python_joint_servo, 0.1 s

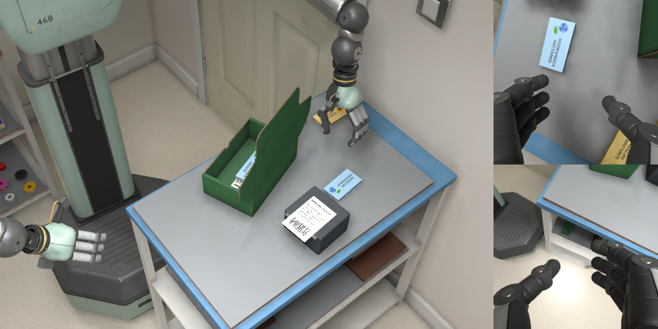R joints 50 52 -60 92 -71 13 86, 489 -174 929, -10 63 -77, 83 48 29, 38, tips 0 -29 145, 23 27 146, 0 27 147, -23 27 147. L joints 11 65 -11 81 -71 -12 102, 503 528 886, 29 -17 -94, -90 -39 -21, 66, tips 0 43 145, 23 -41 147, 0 -41 147, -23 -41 147. Torso joints 826. Base. Camera 1308 -273 2137, -53 33 -78, 54 84 0
right.servo_j([0.878, 0.909, -1.055, 1.614, -1.247, 0.226, 1.508])
right.gripper.move(0.038)
right.move_thumb(0.000, -0.029, 0.145)
right.move_index(0.023, 0.027, 0.146)
right.move_middle(0.000, 0.027, 0.147)
right.move_ring(-0.023, 0.027, 0.147)
left.servo_j([0.198, 1.141, -0.192, 1.414, -1.236, -0.207, 1.784])
left.gripper.move(0.066)
left.move_thumb(0.000, 0.043, 0.145)
left.move_index(0.023, -0.041, 0.147)
left.move_middle(0.000, -0.041, 0.147)
left.move_ring(-0.023, -0.041, 0.147)
torso.move(0.826)
base.move(0.000, 0.000, 0.000)

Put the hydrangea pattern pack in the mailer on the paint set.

right.servo_j([0.878, 0.909, -1.055, 1.613, -1.247, 0.227, 1.507])
right.move_index(0.023, 0.026, 0.146)
left.servo_j([0.470, 1.025, -0.369, 1.250, -1.344, -0.348, 1.715])
left.move_thumb(0.000, 0.042, 0.145)
base.move(0.000, 0.000, -0.001)
